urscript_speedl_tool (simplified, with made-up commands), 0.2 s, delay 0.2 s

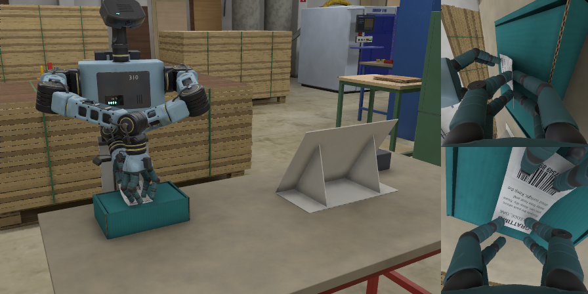R -234 487 1140, 8 99 -8, 60 2 80, 30, tips 19 -23 131, 19 23 131, -19 23 131, -19 -23 131. L -285 483 1222, 39 57 -72, -27 82 50, 0, tips 19 2 130, 19 -9 130, -19 -7 130, -19 4 130. Base. Camera 1388, 0 28 96, 100 0 0

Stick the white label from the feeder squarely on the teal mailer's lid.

right: speedl(in_tool([0.004, 0.005, 0.004, 0.00, 0.00, 0.00]), a=5)
right: rq_move(187)
right: set_thumb([0.000, 0.000, 0.000])
right: set_index([0.000, 0.000, 0.000])
right: set_middle([0.000, 0.000, 0.000])
right: set_ring([0.000, 0.000, 0.000])
left: speedl(in_tool([0.000, 0.000, -0.002, 0.00, 0.00, 0.00]), a=5)
left: rq_move(255)
left: set_thumb([0.000, 0.000, 0.000])
left: set_index([0.000, 0.000, 0.000])
left: set_middle([0.000, 0.000, 0.000])
left: set_ring([0.000, 0.000, 0.000])
set_base([0.000, 0.000, 0.00])
